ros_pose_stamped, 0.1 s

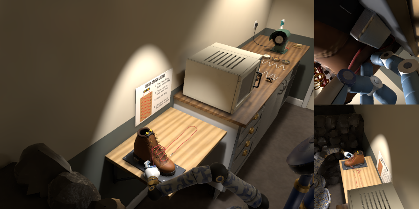R 674 99 867, 58 -80 -18, 79 60 -10, 17, tips 0 28 101, 14 8 147, -5 3 145. Base. Camera 121 1125 2038, 38 -75 -54, -87 -48 5
pose: {position: {x: 0.6738, y: 0.0991, z: 0.8674}, orientation: {x: 0.314, y: 0.702, z: -0.319, w: 0.554}}
gripper: {position: 0.0175}
thumb: {thumb_x: 0.0000, thumb_y: 0.0280, thumb_z: 0.1006}
index: {index_x: 0.0135, index_y: 0.0079, index_z: 0.1470}
middle: {middle_x: -0.0055, middle_y: 0.0035, middle_z: 0.1454}
base: {forward: 0.0000, left: 0.0000, turn_left: 0.000}

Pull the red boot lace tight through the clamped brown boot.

pose: {position: {x: 0.6741, y: 0.1003, z: 0.8681}, orientation: {x: 0.315, y: 0.702, z: -0.319, w: 0.553}}
gripper: {position: 0.0144}
thumb: {thumb_x: 0.0000, thumb_y: 0.0270, thumb_z: 0.0990}
index: {index_x: 0.0134, index_y: 0.0072, index_z: 0.1470}
middle: {middle_x: -0.0035, middle_y: 0.0000, middle_z: 0.1459}
